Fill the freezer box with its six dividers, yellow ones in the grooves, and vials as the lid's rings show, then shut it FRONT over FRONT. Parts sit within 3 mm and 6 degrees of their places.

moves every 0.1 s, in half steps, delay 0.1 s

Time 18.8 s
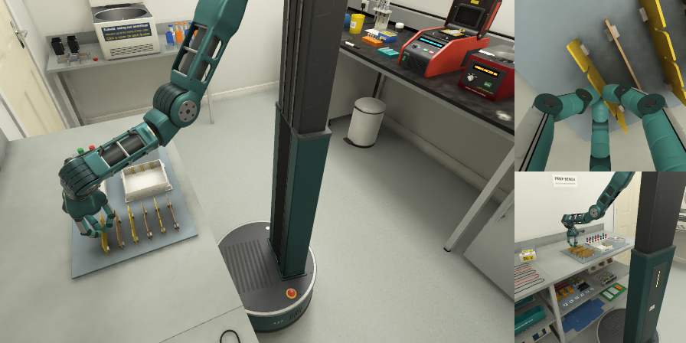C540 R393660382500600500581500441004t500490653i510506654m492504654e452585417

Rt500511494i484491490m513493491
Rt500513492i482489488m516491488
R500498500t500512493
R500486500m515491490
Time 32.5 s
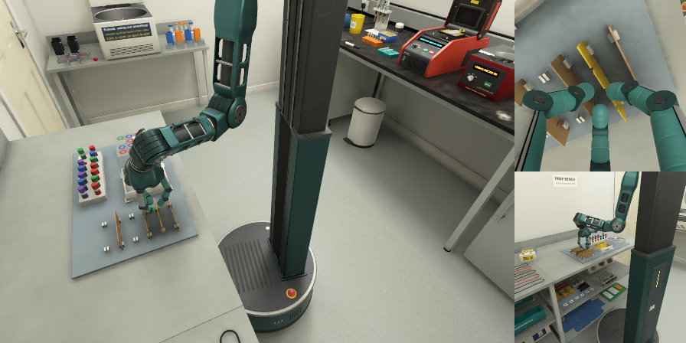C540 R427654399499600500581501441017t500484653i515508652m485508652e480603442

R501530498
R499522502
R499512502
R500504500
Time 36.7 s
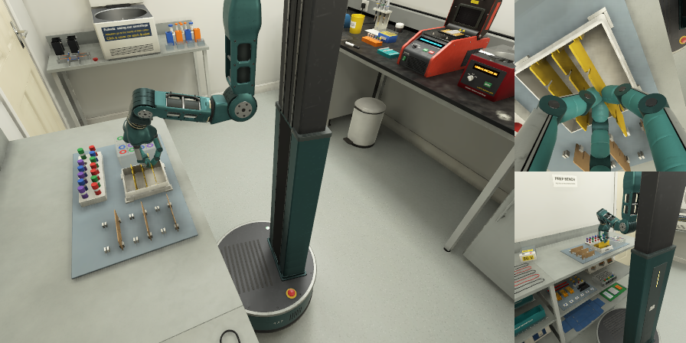C540 R412652444502600498583497444000t500494653i509505652m494504652e488604455

R499508502
R500510500502500501500i484491490
R502516497505500503500
R503520495510500503500
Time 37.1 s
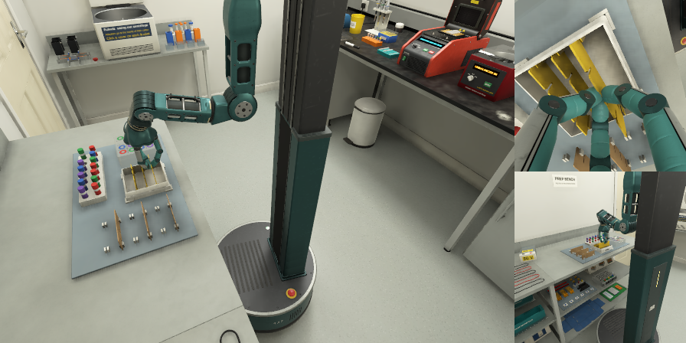C540 R412654444501600499583499444000t500494653i509505652m494504652e488604455

R502522497508500502500
R501522498503500502500
R501518498502500501500
R500512500
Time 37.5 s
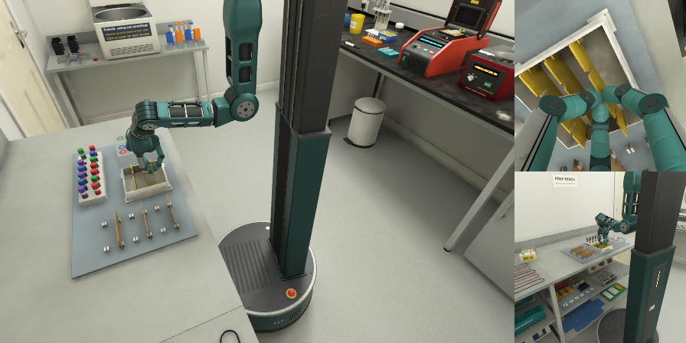C540 R413659443499600504583503444000t500494653i509505652m494504652e489604455

hold
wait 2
Rt500507496i492495495m508495495
R500498500t500500501i499500500m501500500
Rt500499500i501500500m499500500
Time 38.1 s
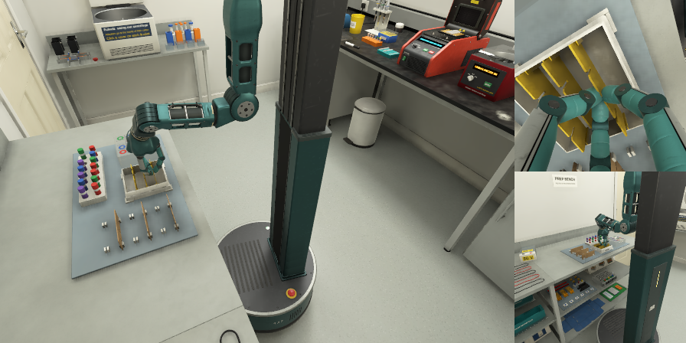C540 R412660444499600504583503444000t500494653i509505652m493504652e489604455

Rt500499500i501501500m499501500
Rt500498499i501501499m498501499
R500498500t500497499i502501499m498501499
R500486500t500490499i506503499m494503500
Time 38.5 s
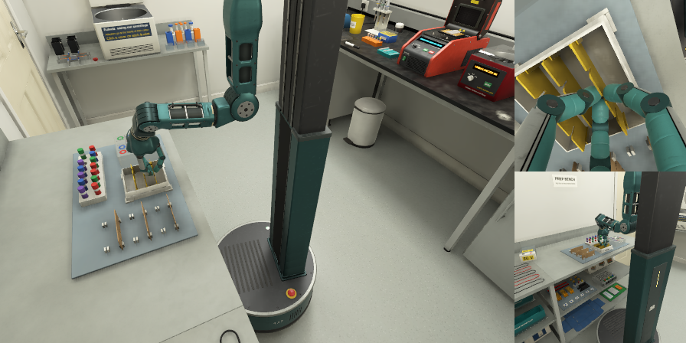C540 R413659444499600504583503444005t500491653i511507653m491505652e489604455

R501476498t500492500i505503500m495503501
R503472495500498500500t500495500i503501501
R507474488500492500500i499499500
R520484468500476500500i498499500
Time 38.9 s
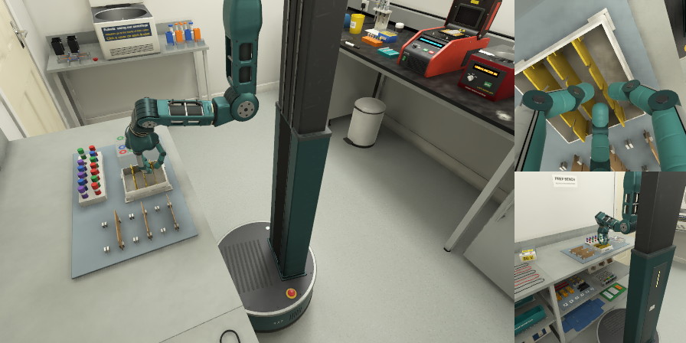C540 R413655443499600504583503444017t500483653i516509652m487508652e489604455

R533496445498460499500
R545500427497448498500
R553500417497440498500
R553500413497438498500
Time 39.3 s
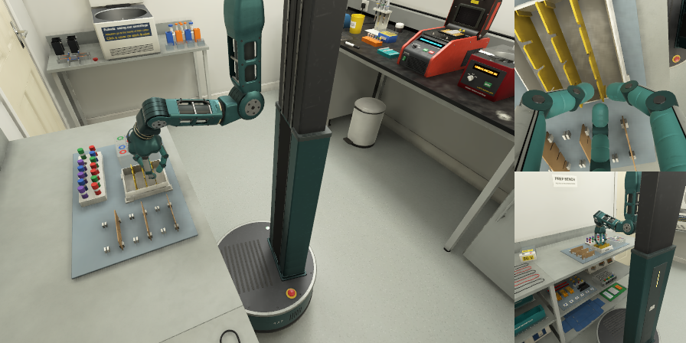C540 R419653432499600503595502469016t500483653i514508652m486508653e494604457

R553500413497438498500
R553500413497438498500
R550502418498440496500
R539504435498454496500
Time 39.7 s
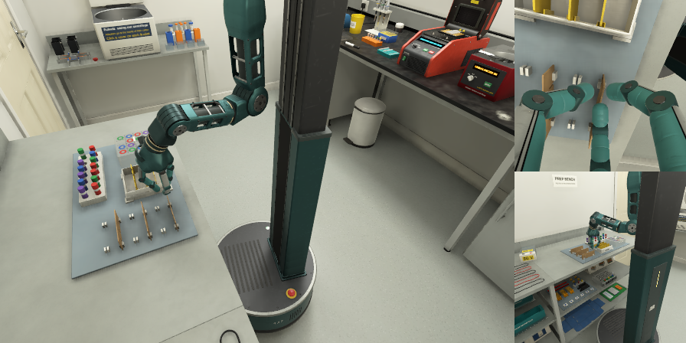C540 R433653411499600501598501521016t500483653i514508652m486508653e495604461

R528506454497468498500
R513518475497482498500
R505532491498494499500
R500530500
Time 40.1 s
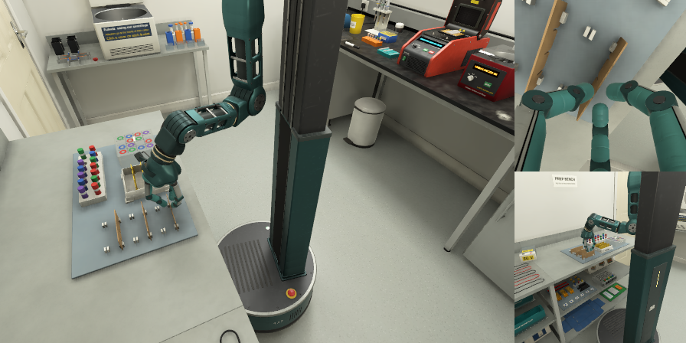C540 R438655403500600500591500541016t500483653i514508652m486508653e494604461

R499520502
R500510500
hold
R500500500
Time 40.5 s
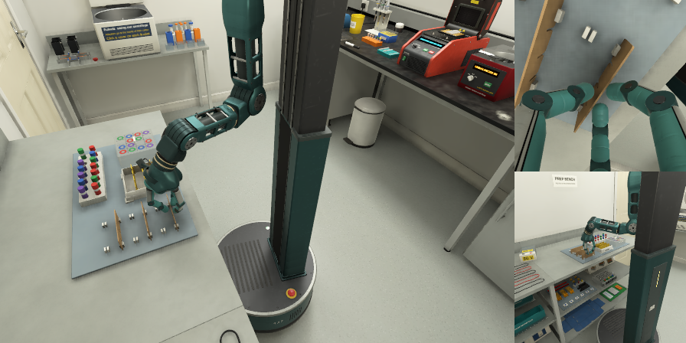C540 R438660402500600500591500541016t500483653i514508652m486508653e495604462

hold
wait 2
Rt500505500i496498500m505497500
hold
Rt500505500i496498500m505497500
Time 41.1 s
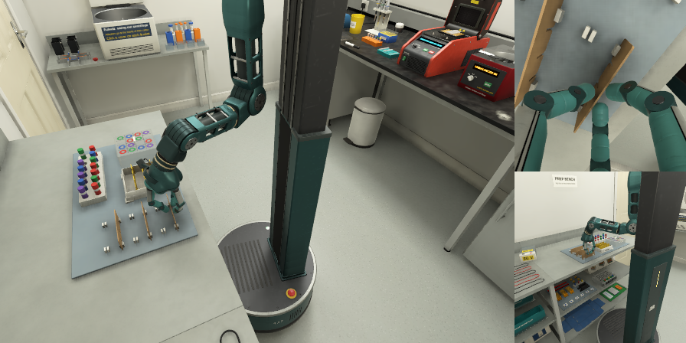C540 R438660403500600500591500541012t500486653i513507652m488507653e495604462

R502502501t500505500i496498500m505497500
Rt500505500i496498500m505497500
R500500500t500500499i496497500m501500499
Ri495497500
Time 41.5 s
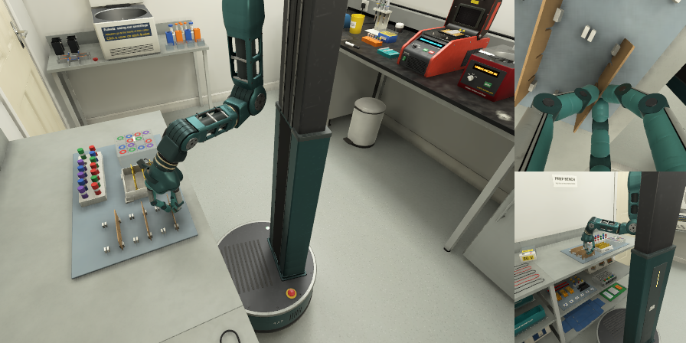C540 R438660403500600500591500541004t500489654i509505653m492505654e495604462

Rt500505498i496498498m506497497
Rt500512495i492495494m512493494
R500498500t500516493i487492490m517490490
R500486500t500516492i485491489m518490489
